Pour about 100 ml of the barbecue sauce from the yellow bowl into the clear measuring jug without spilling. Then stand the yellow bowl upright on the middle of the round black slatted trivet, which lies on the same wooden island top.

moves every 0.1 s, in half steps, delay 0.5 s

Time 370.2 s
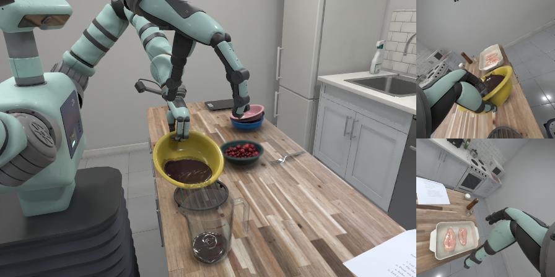C524 R495525330500600500582500443081t513490603i518589604m503590605e413505310 L474577416485598487443502582003t508482606i517467591m504465590e436495493

L498494500500500500500
L498492500502500502500
L498492498503500504500
L500492498503502505500e503500485
L502490498505502507500
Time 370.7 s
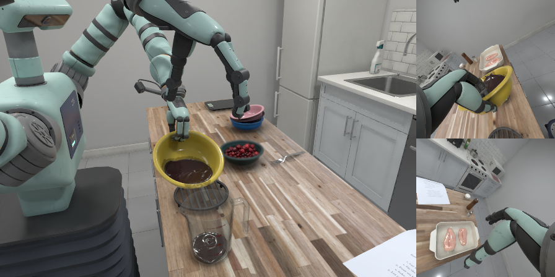C524 R495525330500600500582500443081t513490603i518589604m503590605e413505310 L474577416486598487443503582003t508482606i517467591m504465590e435495493

L501490496508500509500
L501488494510500508500
L503484493510502508500e499496465
L502482491512502510500e501498463
L502482491512500508500e501500465
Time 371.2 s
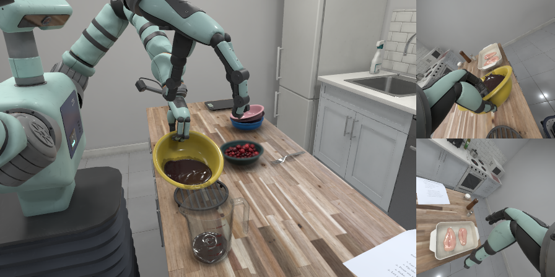C524 R495525330500600500582500443081t513490603i518589604m503590605e413505310 L475577416481598491443497582003t508482606i517467591m504465590e436494490

L503482493509500506500
L503484495507500505500
L502488498
L500492498502500500500
L498492500
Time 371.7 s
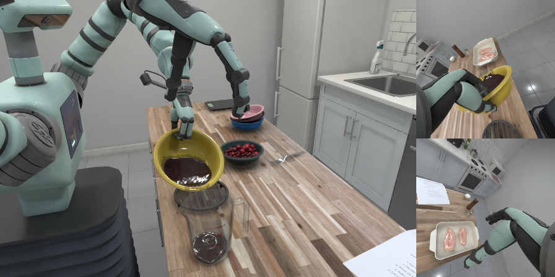C524 R495525330500600500582500443081t513490603i518589604m503590605e413505310 L476575414471596502445482582003t508482606i517467591m504465590e435493481

L498492500500500500500
hold
hold
hold
hold
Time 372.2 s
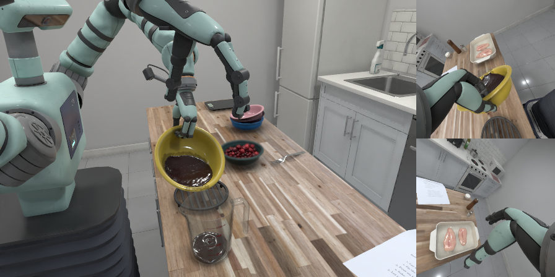C524 R495525330500600500582500443081t513490603i518589604m503590605e413505310 L477573412468594508446475580003t508482606i517467591m504465590e435493478

hold
L496494503500500500500
hold
hold
hold
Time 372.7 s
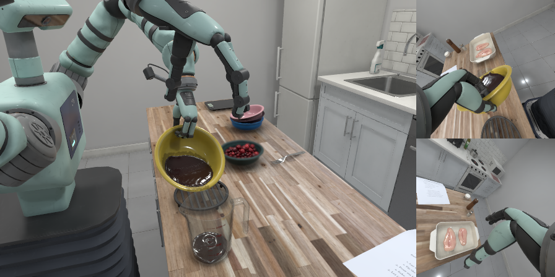C524 R495525330500600500582500443081t513490603i518589604m503590605e413505310 L477572412468594508446474580003t508482606i517467591m504465590e435493477

Le510510510
Le520520527
Le525526534
L496494503e527530535
Le529532533
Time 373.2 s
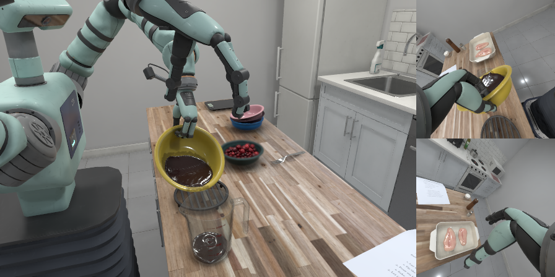C524 R495525330500600500582500443081t513490603i518589604m503590605e413505310 L477572412467594509446474580003t508482606i517467591m504465590e435493477

hold
Le510512508
hold
hold
L498494502
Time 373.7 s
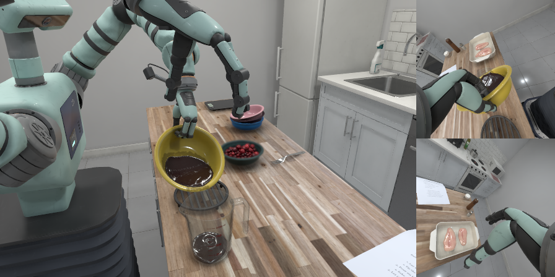C524 R495525330500600500582500443081t513490603i518589604m503590605e413505310 L477573413467594509446474580003t508482606i517467591m504465590e441500486

hold
hold
hold
hold
hold
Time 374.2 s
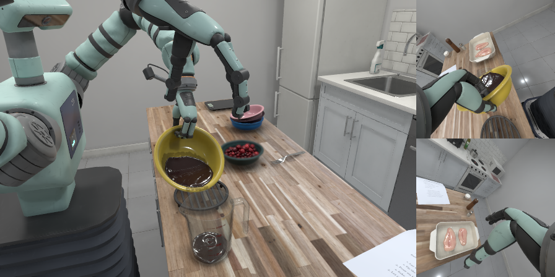C524 R495525330500600500582500443081t513490603i518589604m503590605e413505310 L476573412467594509446474580003t508482606i517467591m504465590e443501487

hold
hold
hold
hold
hold
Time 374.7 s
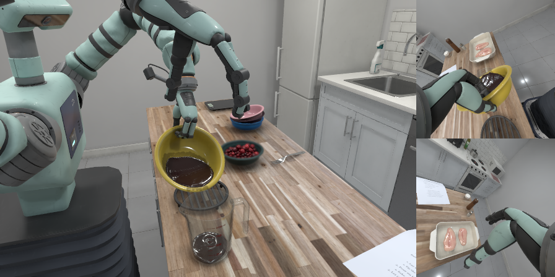C524 R495525330500600500582500443081t513490603i518589604m503590605e413505310 L477573413467594509446474580003t508482606i517467591m504465590e443501487

hold
hold
hold
hold
L498492500500500500500
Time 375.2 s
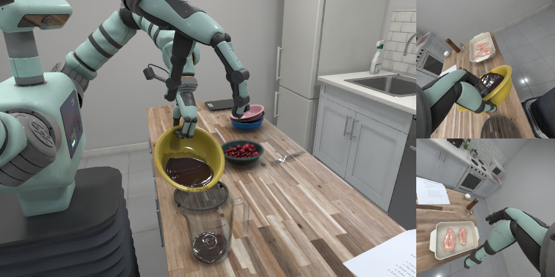C524 R495525330500600500582500443081t513490603i518589604m503590605e413505310 L477573412467594509446474580003t508482606i517467591m504465590e443501487

L500492500500500502500e497496486
L502490500503502504500e498496480
L502490498505502503500e502500477
L505488497507504505500
L509488496507506507500
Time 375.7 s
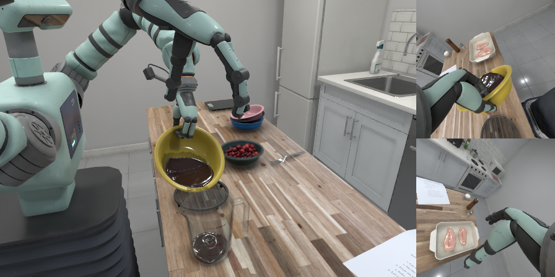C524 R495525330500600500582500443081t513490603i518589604m503590605e413505310 L477573412467594509446473580003t508482606i517467591m504465590e443501487

L513486495509508506500
L513486493511510506500
L511486492511508506500
L509486492509508506500
L506484491509506506500
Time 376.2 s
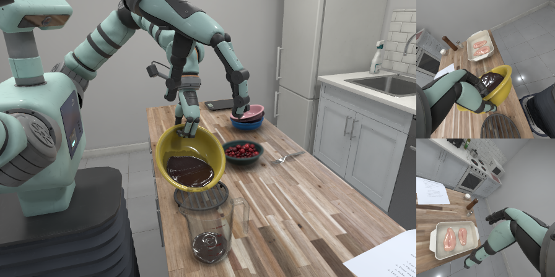C524 R495525330500600500582500443081t513490603i518589604m503590605e413505310 L478571412463592515450466580003t508482606i517467591m504465590e443502481

L504484491509502504500
L501488494509500502500
L499490496506500501500e508516480
L498492498502500502500e519528504
Le531540520
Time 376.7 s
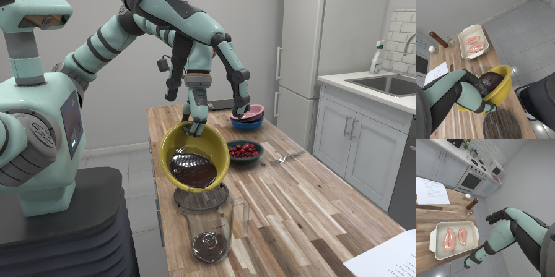C524 R495525330500600500582500443081t513490603i518589604m503590605e413505310 L482569410458586528459455579003t508481606i517467591m504465590e445506470

Le532546526
Le531550520
Le526552517
Le524554509
L497494496502502500500e515544493
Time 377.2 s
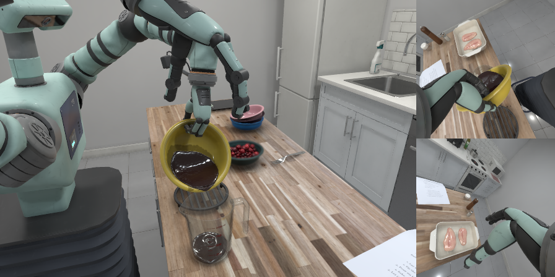C524 R495525330500600500582500443081t513490603i518589604m503590605e413505310 L483567408455583533461448576003t508481606i517467591m504465589e449512469

L501490494507500503500
L502488489509500504500
L502488489509500502500
L500488492506500501500
L499490496504500501500
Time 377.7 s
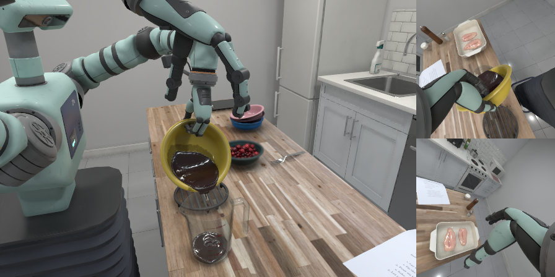C524 R495525330500600500582500443081t513490603i518589604m503590605e413505310 L483567408455583533461448576003t508481606i517467591m504465589e455525473

L498492498502500502500
L498494500502500502500
L498494500
hold
hold
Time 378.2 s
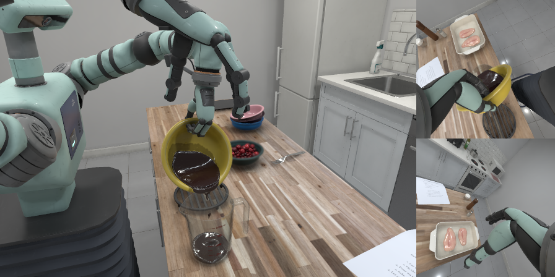C524 R495525330500600500582500443081t513490603i518589604m503590605e413505310 L484565405453579540463441572003t508481606i517467591m504465589e453524463

hold
hold
hold
hold
hold
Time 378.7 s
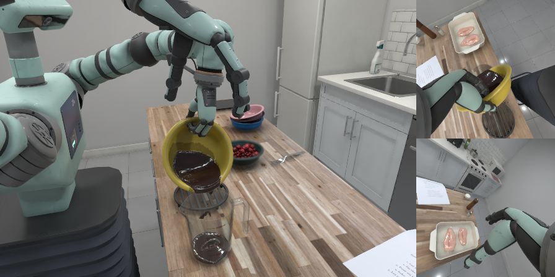C524 R495525330500600500582500443081t513490603i518589604m503590605e413505310 L485565405451577541463440571003t508481606i517467591m504465589e452525461

hold
hold
L494498509495502497500
L491504518489502494500
L489510527480504492500t502476495i499506496m501504499e523522577
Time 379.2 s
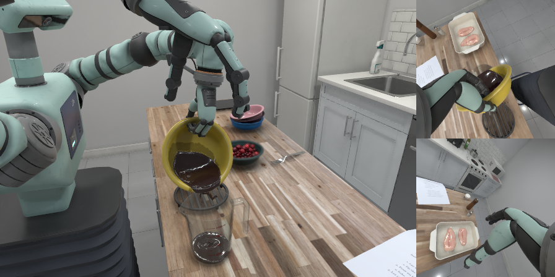C524 R495525330500600500582500443081t513490603i518589604m503590605e413505310 L485565405451577541463440571003t508481606i517467591m504465589e452525461

L488512533475506489500t504471492i498509493m501507497
L489516535473506487500t505470492i497510492m502509496
L490518533471506489500t506467489i497511489m503510494
L492518530471508489500t506465487i497511488m503510491
L494520530471508489500t505465488i498511488m502511488
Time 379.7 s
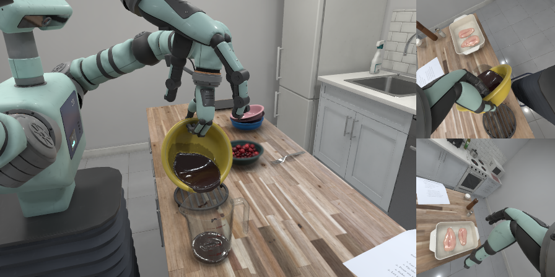C524 R495525330500600500582500443081t513490603i518589604m503590605e413505310 L484566407454581537463445574003t508481606i517467591m504465589e455527472

L496518529472508491500
L497516527474508491500
L499514525478508492500
L500510522480508494500
L501508516483508495500
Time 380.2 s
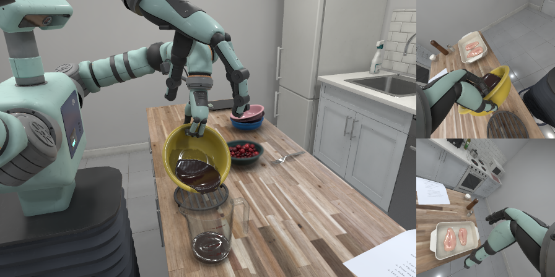C524 R495525330500600500582500443081t513490603i518589604m503590605e413505310 L482573415466592517463470588003t511482606i517466592m505466592e458538495

L501506514485506495500
L499504516489504496500
L498502523491506498500
L500504533494506499500
L500508543498506498500
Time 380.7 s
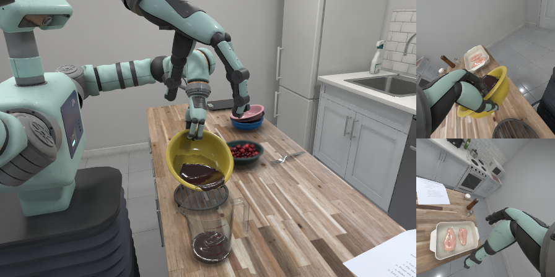C524 R495525330500600500582500443081t513490603i518589604m503590605e413505310 L483579421473596499469492595003t512482606i517466592m505467591e455550508

L499516555498508498500
L498524564498508500500
L499534565500508500500
L501544565500508500500
L500552561500508500500
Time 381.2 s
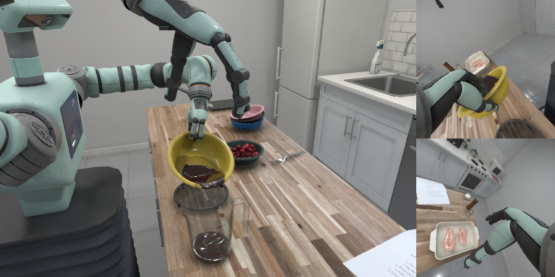C524 R495525330500600500582500443081t513490603i518589604m503590605e413505310 L484581427475597494474500597003t512482606i517466592m505467591e453554514

L499556555500508498500
L499558545500508498500
L499558535498506500500
L500552522498506500500
L500542512
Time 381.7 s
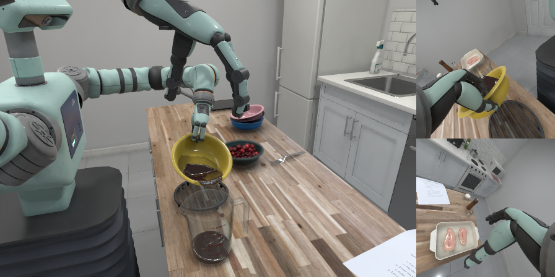C524 R495525330500600500582500443081t513490603i518589604m503590605e413505310 L485592444474597495481500598003t512482606i517466592m505467591e446560525

L499528504500502498500
L498514502500502498500
L496504501
hold
hold
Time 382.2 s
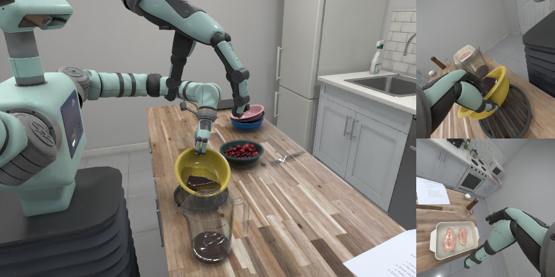C524 R495525330500600500582500443081t513490603i518589604m503590605e413505310 L485609454474596497488500599003t512482606i517466592m505467591e443568528

hold
hold
hold
L498492500
hold
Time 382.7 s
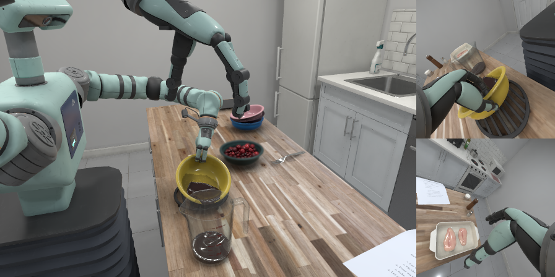C524 R495525330500600500582500443081t513490603i518589604m503590605e413505310 L485613454474597498489499599003t512482606i517466592m505467591e443569527

L498494500
hold
hold
hold
hold
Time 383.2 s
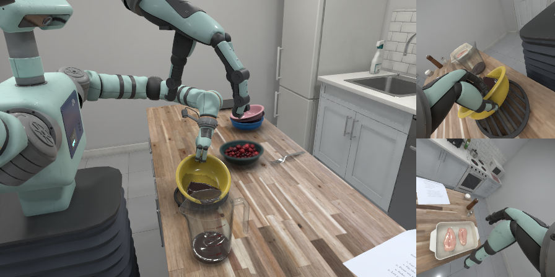C524 R495525330500600500582500443081t513490603i518589604m503590605e413505310 L485613454474597498489499599003t512482606i517466592m505467591e443569527

hold
hold
hold
hold
hold
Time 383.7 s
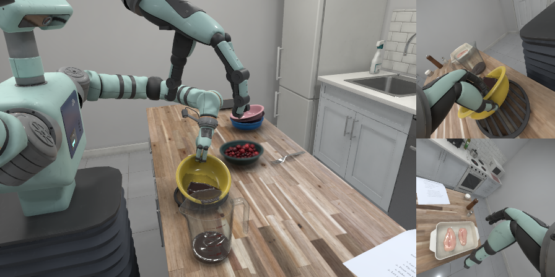C524 R495525330500600500582500443081t513490603i518589604m503590605e413505310 L485613454474597498489499599003t512482606i517466592m505467591e443569527

hold
hold
hold
hold
hold
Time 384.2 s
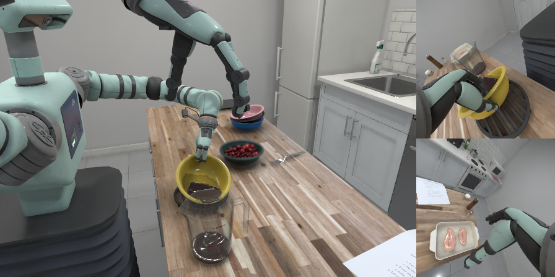C524 R495525330500600500582500443081t513490603i518589604m503590605e413505310 L485613454474597498489499599003t512482606i517466592m505467591e443569527

hold
hold
hold
hold
L496496503494500499500
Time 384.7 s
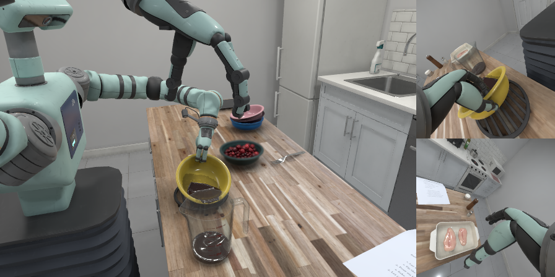C524 R495525330500600500582500443081t513490603i518589604m503590605e413505310 L485613454474597498489499599003t512482606i517466592m505467591e443569527

L495498505491500496500
L494500509486500493500
L492506512480500492500
L489512516476500491500
L489516516473500489500
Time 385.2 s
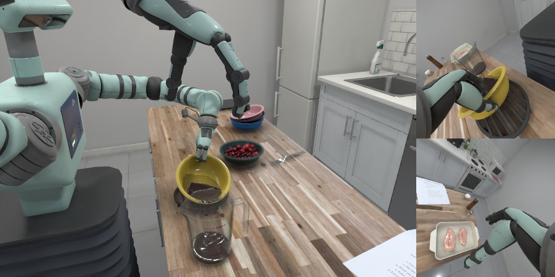C524 R495525330500600500582500443081t513490603i518589604m503590605e413505310 L485613454474597497489500599003t513482606i517466592m505467591e442570528

L489518516471500487500
L491518514471500487500
L490516512474500491500
L492514510478500492500
L495510505484500493500
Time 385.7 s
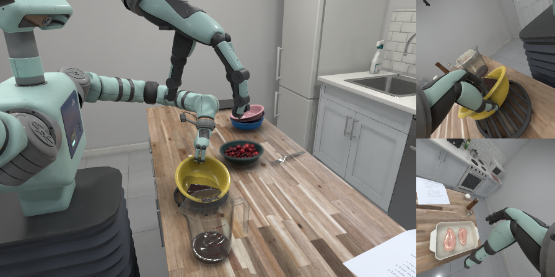C524 R495525330500600500582500443081t513490603i518589604m503590605e413505310 L484616456481596482489516598003t513482607i517466592m505467591e435578533

L495506503489500494500
hold
hold
hold
hold
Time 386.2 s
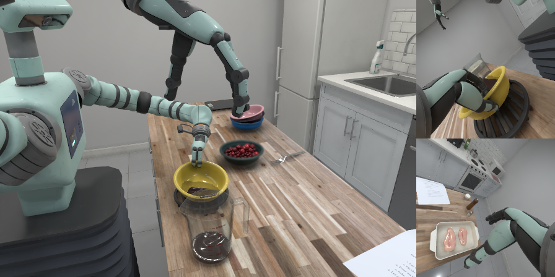C524 R495525330500600500582500443081t513490603i518589604m503590605e413505310 L483622458490591461492539592003t513482607i517466592m505467591e426587535

L498496500
hold
hold
hold
hold
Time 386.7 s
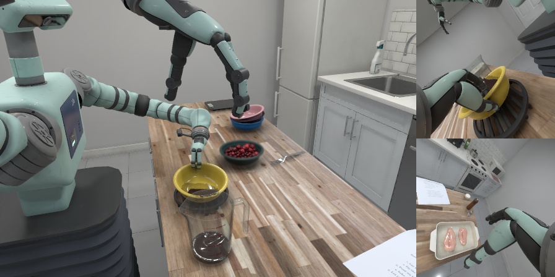C524 R495525330500600500582500443081t513490603i518589604m503590605e413505310 L482623458491590458492541591003t513482607i517466592m505467591e425588535

L496496501496500499500
L496500503493500497500
L495506505489500494500
L495508507486500493500
L495508507486500493500
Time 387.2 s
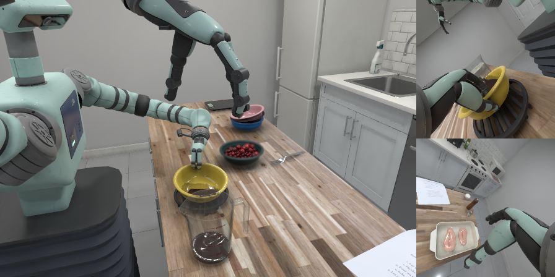C524 R495525330500600500582500443081t513490603i518589604m503590605e413505310 L483623458491590458493541591003t513482607i517466592m505468591e425588535

L497506505489500494500
L496504503491500496500
hold
L498496500
L498496500
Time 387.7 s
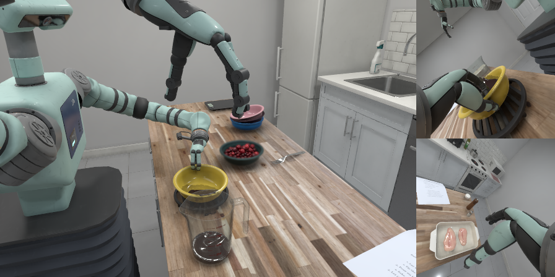C524 R495525330500600500582500443081t513490603i518589604m503590605e413505310 L482625459495587451494548587003t513482607i517466592m505468591e422593535

hold
hold
Lt496506498i501491507m498489509
Lt495516497i501485508m498486510
Lt495522497i500485508m498486510
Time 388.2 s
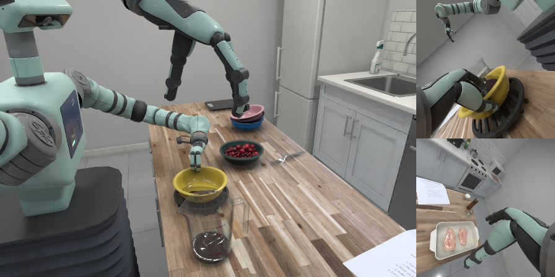C524 R495525330500600500582500443081t513490603i518589604m503590605e413505310 L482627459496585448496552585003t513482607i517466592m505467591e421594535

L498500500502500500500t497518498i500484506m499484508
Lt498507499i500485505m500485505
L498498500500500500500t499500500i501490504m500488503
Lt499497500
Lt500496500i500499501m501498500
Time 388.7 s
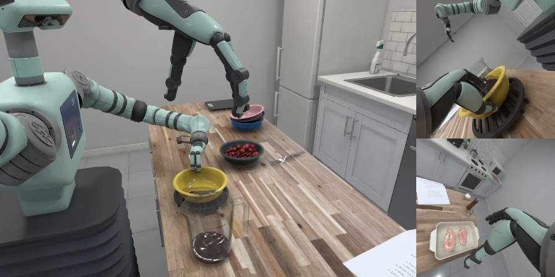C524 R495525330500600500582500443081t513490603i518589604m503590605e413505310 L482627459496585447496553585021t509490605i518456598m503458599e421594535

Lm501499500
Lt500498500
Lt500499500
hold
L498496500t506494501i500490500m500489500
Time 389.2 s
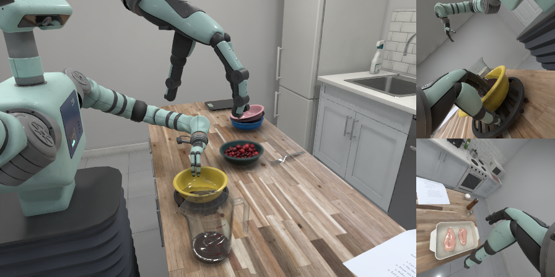C524 R495525330500600500582500443081t513490603i518589604m503590605e413505310 L482627459496585448496552585048t507500604i518440605m503441605e421594535

L497488505t506500501i500484500m500484500
L498478511t505506501i500480501m500481500
L499464516t502513500i500481500m500481500
L501450524t501513499i500487499m500485500
L500430531i500493498
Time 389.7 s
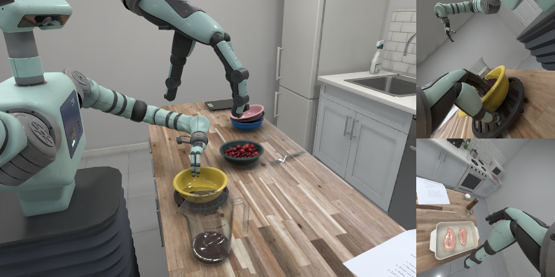C524 R495525330500600500582500443081t513490603i518589604m503590605e413505310 L482627459496585448496552585045t507498604i518440605m504440605e421594535

L501414535t500504499
L500416533
L502424530
L500440522
L499460515
